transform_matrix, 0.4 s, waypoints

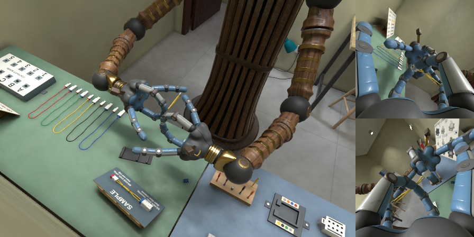R 735 -56 1021, 0 100 0, 0 0 -100, 0, tips 0 -8 163, 127 0 171, 0 9 163, -127 0 172. L 779 -48 1020, -5 -99 9, 3 8 100, 10, tips 0 15 163, 131 0 169, 1 -15 162, -133 0 168. Base. Camera 1151 198 1577, -57 -29 -77, -51 86 6
right matrix: 1.000 0.000 -0.004 0.735 0.004 -0.001 1.000 -0.056 0.000 -1.000 -0.001 1.021; gripper: 0.000; thumb: 0.000 -0.008 0.163; index: 0.127 0.000 0.171; middle: 0.000 0.009 0.163; ring: -0.127 0.000 0.172
left matrix: 0.998 0.031 -0.053 0.779 -0.056 0.085 -0.995 -0.048 -0.026 0.996 0.086 1.020; gripper: 0.010; thumb: 0.000 0.015 0.163; index: 0.131 0.000 0.169; middle: 0.001 -0.015 0.162; ring: -0.133 0.000 0.168
base: 0.000 0.000 0.000

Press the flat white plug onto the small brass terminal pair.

right matrix: 1.000 0.000 -0.003 0.735 0.003 -0.001 1.000 -0.057 0.000 -1.000 -0.001 1.020; thumb: 0.000 0.004 0.153; index: 0.124 0.000 0.173; middle: 0.000 -0.006 0.151; ring: -0.124 0.000 0.172
left matrix: 0.999 0.029 -0.032 0.772 -0.034 0.091 -0.995 -0.037 -0.026 0.995 0.092 1.020; gripper: 0.000; thumb: 0.000 0.013 0.161; index: 0.132 0.000 0.168; middle: -0.001 -0.012 0.160; ring: -0.132 0.000 0.168
